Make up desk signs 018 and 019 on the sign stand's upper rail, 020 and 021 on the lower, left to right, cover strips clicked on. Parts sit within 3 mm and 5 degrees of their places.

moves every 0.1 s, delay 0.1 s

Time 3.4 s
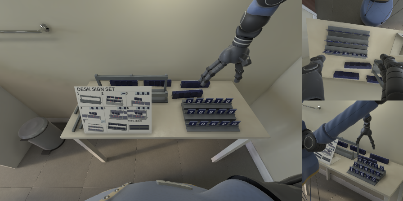C549 R588598366500600499400500494153t500408677i515590678m485590678e651463289 E497549

R499499499
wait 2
Re502500502
Re503499504
Re503498505
Re503498506
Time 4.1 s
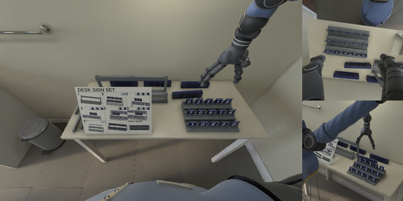C549 R588599366500600499400500494153t500408677i515590678m485590678e651464290 E497549

Re503496506
Re503496507
Re503495508
R499499499e504494509
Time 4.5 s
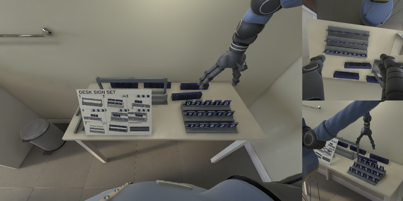C549 R588604366501600499400500494153t500408677i515590678m485590678e651466292 E497549

Re504494509
Re504493510
Re503492510
Re503492511
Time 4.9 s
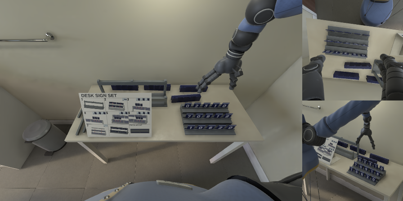C549 R588612366501600499400500494153t500408677i515590678m485590678e652469296 E497549

Re504492511
Re504492512
Re503491512
Re503492512
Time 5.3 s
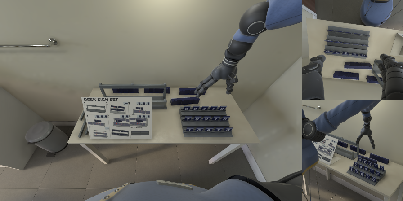C549 R588621366501600499400501494153t500408677i515590678m485590678e652473301 E497549

Re503492512
Re503492512
Re502492512
Re502493512
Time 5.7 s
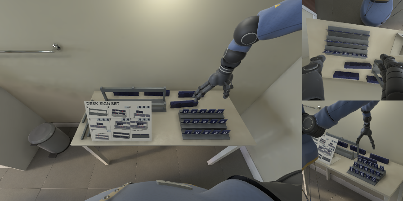C549 R588630366501600499400501494153t500408677i515590678m485590678e652478306 E497549

Re502493511
R498498499e502493511
Re502493511
Re502494511
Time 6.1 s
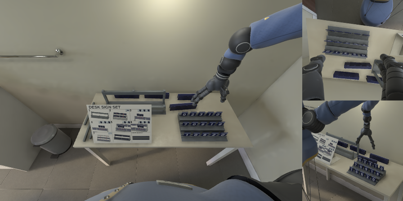C549 R588638366501600499400501493153t500408677i515590678m485590678e651481312 E497549

Re502494510
Re502494510
Re502494510
Re502494510
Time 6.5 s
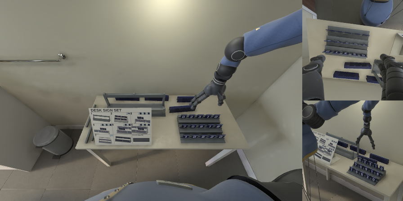C549 R588648366501600499400501493153t500408677i515590678m485590678e651487317 E497549

R499498498e502494510
Re501494510
R499498499e501495510
Re501496508
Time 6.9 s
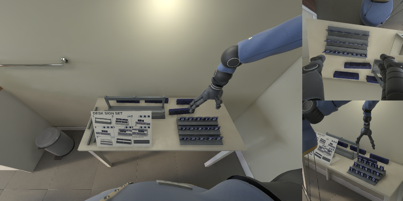C549 R588656365501600499400501493153t500408677i515590678m485590678e650492321 E497549

Re502497506
Re502499504
Re502499503
Re502499503
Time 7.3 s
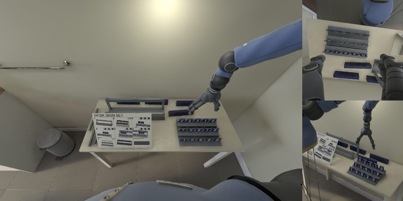C549 R588662365501600499400501493153t500408677i515590678m485590678e649495325 E497549

R499497498
Re502501501
hold
hold
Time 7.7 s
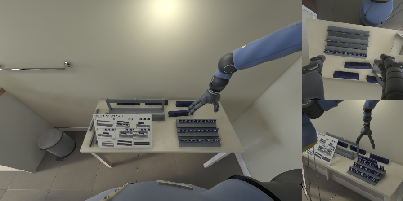C549 R588664365501600499400501493153t500408677i515590678m485590678e649497326 E497549

hold
hold
hold
R499498499
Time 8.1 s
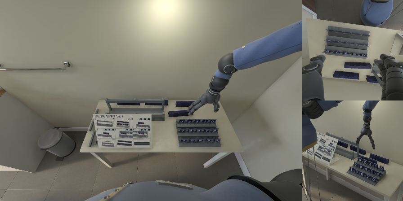C549 R588664365501600499400501493153t500408677i515590678m485590678e649497326 E497549

R500498499 B500500501
R501498498500501500500
R502498498 B500501502
R502498497 B500501503
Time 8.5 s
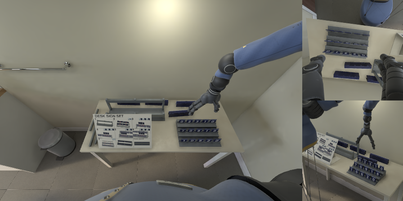C549 R588664365500600499400500494153t500408677i515590678m485590678e650497325 E497549

R503499497 B500501503
R504499496500501500500 B500501503
R505499496 B500502504
R505498496500501500500 B500502505
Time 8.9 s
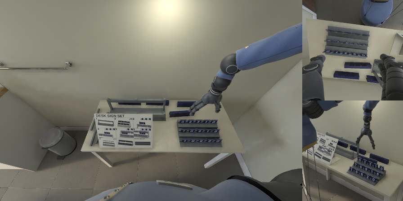C549 R590664364500600499400500495153t500408677i515590678m485590678e651497324 E497549

R506498496 B500502505
R506498496500501500500 B500502505
R507498495 B500502505
R508498495501502499500 B500502506
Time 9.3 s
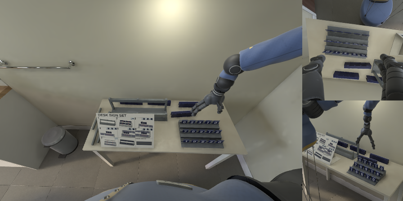C549 R593664363500600499400500496153t500408677i515590678m485590678e654498321 E497549

R509499494 B500503507
R509499494500501500500 B500503507
R509498494500501500500 B500503507
R510498494500502500500 B500503508
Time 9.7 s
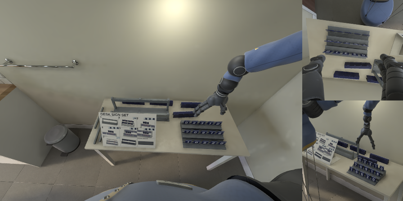C549 R598664361500600500400500498153t500408677i515590678m485590678e658498317 E497549

R511499493500502500500 B500503509
R511499493500502500500 B500503509
R511498493500502499500 B500503509
R512498492500502499500 B500504509
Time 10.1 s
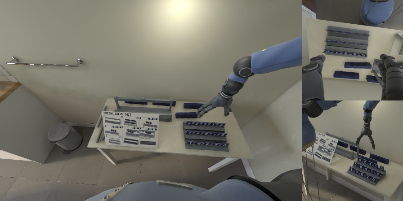C549 R603664359500600500400500501153t500408677i515590678m485590678e662499312 E497549

R513499491500502500500 B500504510
R513499491500502500500 B500504511
R513498491500502499500 B500504511
R513498491500502499500 B500504510
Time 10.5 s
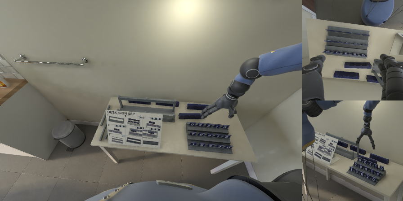C549 R609664355500600500400500504153t500408677i515590678m485590678e667500305 E497549

R514498491500503500500 B500504511
R515499490500503500500 B500504512
R514499489500502500500 B500504512
R514499489500502499500 B500504511
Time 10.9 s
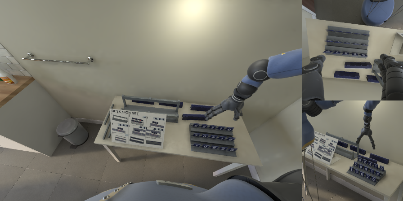C549 R615664352500600500400500508153t500408677i515590678m485590678e672502298 E497549

R515498489500503499500 B500505512
R515498489 B500505512
R514498489500502500500 B500505512
R515499488500503500500 B500504512
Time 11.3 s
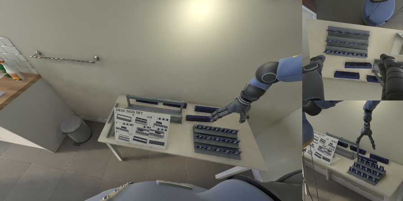C549 R622664348500600500401500511153t500408677i515590678m485590678e677504289 E497549

R516499487500503499500 B500504513
R516499488500503499500 B500505513
R514499488 B500505513
R514498487500503500500 B500505513
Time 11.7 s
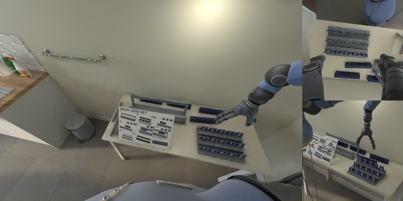C549 R629664343500600500401500516153t500408677i515590678m485590678e682507280 E497549

R515498487 B499505513
R515499486499503499500 B500505513
R515499486499503499500 B500505513
R514499488500503499500 B500505512
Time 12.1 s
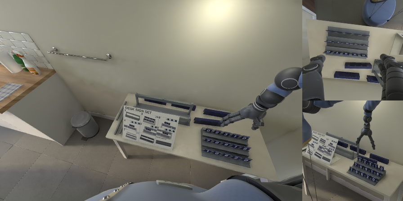C549 R636664338500600499402500520153t500408677i515590678m485590678e685508271 E497549

R514499487500502500500 B500505513
R514498486500502500500 B500505513
R514498487500503500500 B500504513
R514498486500503499500 B500504512
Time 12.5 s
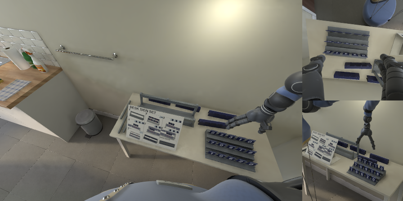C549 R643664332500600500403500523153t500408677i515590678m485590678e686505264 E497549

R514499486500502499500 B500505512
R513499487500502500500 B500505512
R513498486500503500500 B500505512
R513498486500503500500 B500504512
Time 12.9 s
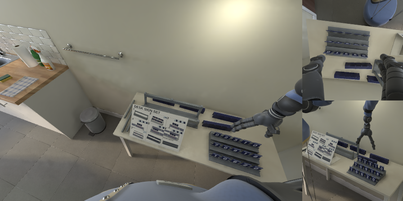C549 R649664327500600500404500527153t500408677i515590678m485590678e685501259 E497549

R512499486500502500500 B500504512
R512499487500502500500 B500504512
R512499487500503500500 B500505512
R511498487 B500504511
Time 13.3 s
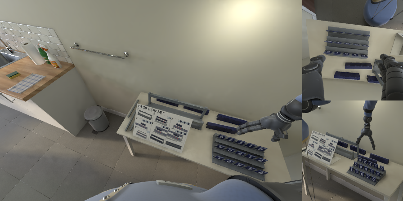C549 R655664322500600500405500530153t500408677i515590678m485590678e684496255 E497549

R510498487500502499500 B500504511
R511498487500502499500 B500504511
R510499487500502500500 B499504510
R510499488500502500500 B500504509
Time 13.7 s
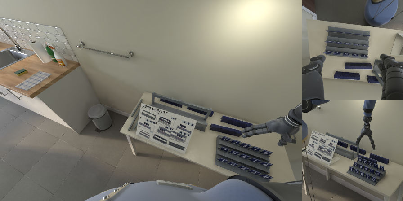C549 R660664316501600499406501533153t500408677i515590678m485590678e682492252 E497549

R509499488500502500500 B500504509
R509498489500502500500 B500503509
R508498489500502500500 B500503509
R508498489500502500500 B500503509
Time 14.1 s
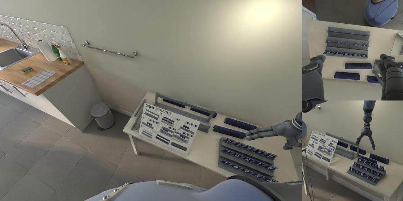C549 R665664312500600500407500536153t500408677i515590678m485590678e681489249 E497549

R507499490500502500500 B500503508
R507499490 B500503508
R506498490500501499500 B500503507
R506498491500502499500 B500502507
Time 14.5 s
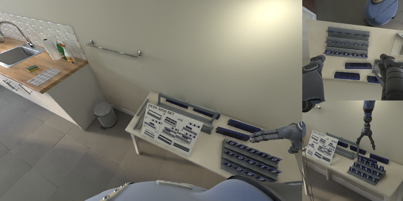C549 R668664308500600499408500538153t500408677i515590678m485590678e680487247 E497549

R505498492 B500502506
R505499492500501500500 B500502506
R504499492500501500500 B500502505
R504499493500501500500 B500502505
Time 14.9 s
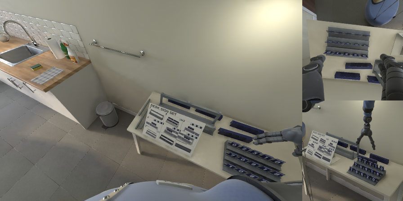C549 R671664305500600499408501540153t500408677i515590678m485590678e679486246 E497549

R503499493500501500500 B500502505
R502498495 B500502504
R502498495 B500501503
R502498495500501500500 B500501503
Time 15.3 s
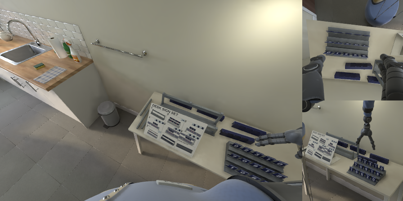C549 R673664303500600499409501541153t500408677i515590678m485590678e679485245 E497549

R502499496 B500501503
R501499497
B500501501
R499498498
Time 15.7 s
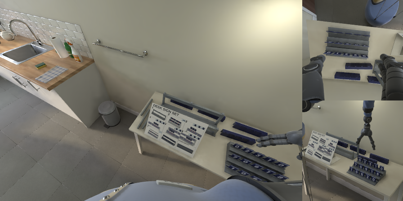C549 R674664301500600499409501542153t500408677i515590678m485590678e678484245 E497549

R499498498
hold
hold
hold
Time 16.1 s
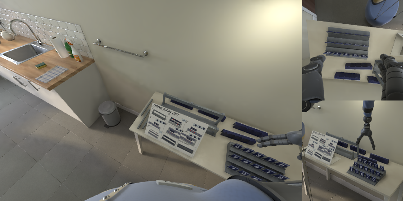C549 R674664301500600499409501542153t500408677i515590678m485590678e678484245 E497549

E493501
E470502
E438505
E406507
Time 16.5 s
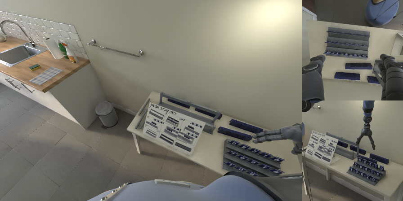C550 R669664312500600499407501536153t500408677i515590678m485590678e677484256 E493549

E388509
E389509
E410507
E444504
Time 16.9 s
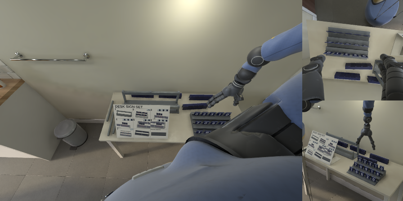C552 R616663377501600499400501492153t500408677i515590678m485590678e648483330 E467551

hold
hold
hold
hold
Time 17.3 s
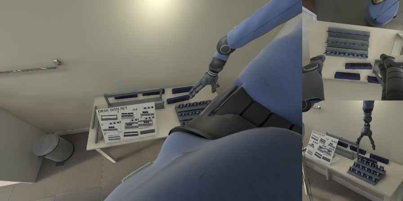C552 R594663392501600499402501478153t500408677i515590678m485590678e632483349 E459552

hold
hold
R499500500t500505500i500495500m500495500
R499503502500499500500t500512500i500488500m500488500
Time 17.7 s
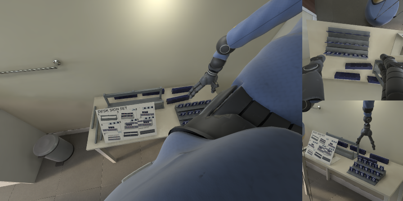C552 R594663392501600499402501478153t500408677i515590678m485590678e632483349 E459552

R498506504500498500500
R498508506500498500500t500510499i500490499m500490499
R498509507500497500500t500508499i500490499m500490499
R497510508501496500500t500507500i500489500m500489500
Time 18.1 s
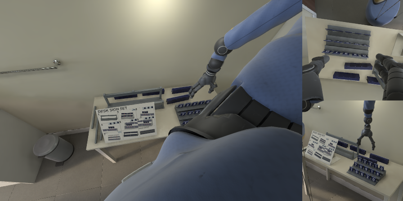C552 R594666395501600499403500476132t500422677i515576678m485576678e633486352 E459552

R496510508501494500500t500506500i500488500m500488500
R496510509500493500500t500506500i500487500m500487500
R497510509500492500500t500507500i500488500m500488500
R497511508501491500500t500508500i500488500m500488500
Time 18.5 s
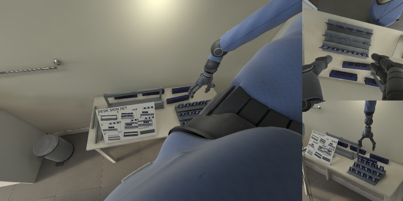C552 R592671399501600499406500467109t500430677i515562678m485562678e633492356 E459552

R497510509501490500500t500508500i500488500m500488500
R497511509500489500500t500509500i500488500m500488500
R496512509500487500500t500509500i500488500m500488500
R497512510501486500500t500510500i500488500m500488500
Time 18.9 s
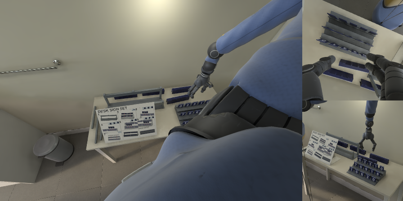C552 R591677403501600499412500452086t500440677i515548678m485548678e633498360 E459552

R496512510501486500500t500510500i500488500m500488500
R497511510501486500500t500510500i500495500m500495500
R496511509501485500500t500512500i500495500m500495500
R497511509501485500500t500512500
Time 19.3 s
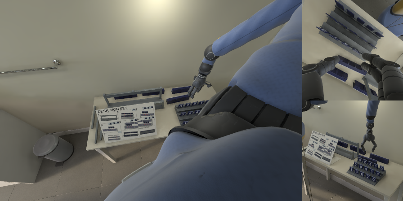C552 R590682407500600499423500437065t500450677i515537678m485537678e633505363 E459552

R497511509500486500500t500503500i500499500m500499500
R496511509500486500500t500508499i500492499m500492499e499518509
R497511509501485500500t500503500i500499500m500499500
R497511508501485500500t500509499i500494499m500494499
